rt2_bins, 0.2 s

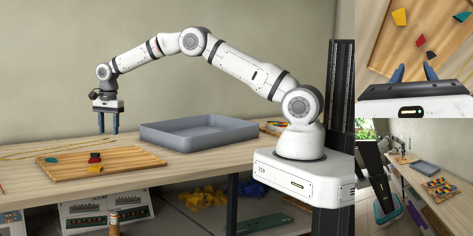R 476 -575 121, 0 0 -100, 60 -80 0, 51. Base. Camera 1048 1013 492, -47 -86 -19, -88 48 1

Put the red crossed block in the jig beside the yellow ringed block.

0 155 130 111 127 128 153 136 128 128 128
